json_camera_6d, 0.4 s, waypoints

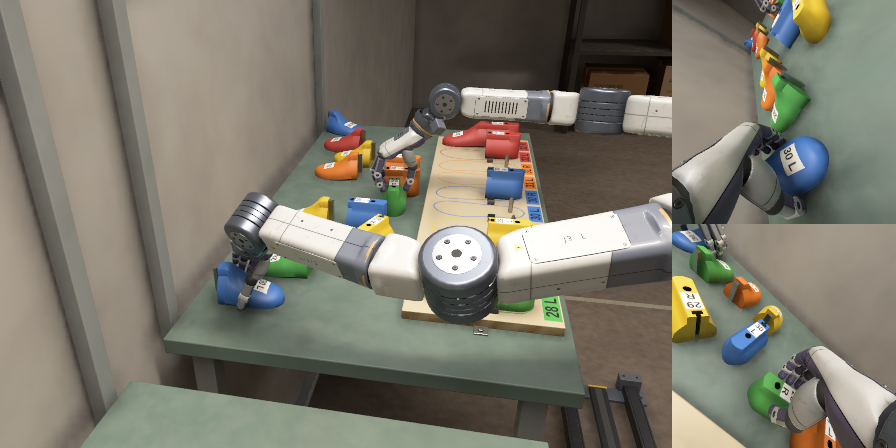R 136 -89 1364, 2 89 45, -100 -2 10, 38, tips 15 20 124, 21 74 125, 4 73 125, -12 73 122, -28 75 109. L -158 117 1069, -32 83 46, -12 45 -89, 83, tips 15 2 124, 21 -96 126, 4 -96 126, -13 -96 121, -28 -96 106. Base. Camera 585, -2 -89 -45
{"right": {"position": [0.136, -0.089, 1.364], "rotation": [-0.096, 0.451, -0.887, -0.995, -0.022, 0.097], "gripper": 0.038, "thumb": [0.015, 0.020, 0.124], "index": [0.021, 0.074, 0.125], "middle": [0.004, 0.073, 0.125], "ring": [-0.012, 0.073, 0.122], "little": [-0.028, 0.075, 0.109]}, "left": {"position": [-0.158, 0.117, 1.069], "rotation": [0.941, 0.336, 0.047, -0.116, 0.450, -0.885], "gripper": 0.083, "thumb": [0.015, 0.002, 0.124], "index": [0.021, -0.096, 0.126], "middle": [0.004, -0.096, 0.126], "ring": [-0.013, -0.096, 0.121], "little": [-0.028, -0.096, 0.106]}, "base": [0.000, 0.000, 0.000]}

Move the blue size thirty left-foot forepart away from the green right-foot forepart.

{"right": {"position": [0.136, -0.089, 1.364], "rotation": [-0.097, 0.451, -0.887, -0.995, -0.022, 0.097], "gripper": 0.010, "thumb": [0.016, 0.035, 0.122], "index": [0.021, 0.064, 0.124], "middle": [0.004, 0.067, 0.125], "ring": [-0.012, 0.063, 0.122], "little": [-0.027, 0.066, 0.109]}, "left": {"position": [-0.158, 0.117, 1.069], "rotation": [0.941, 0.336, 0.047, -0.116, 0.450, -0.885], "gripper": 0.056, "thumb": [0.015, -0.012, 0.124], "index": [0.021, -0.086, 0.126], "middle": [0.004, -0.086, 0.125], "ring": [-0.012, -0.084, 0.122], "little": [-0.028, -0.085, 0.109]}, "base": [0.000, 0.000, 0.000]}
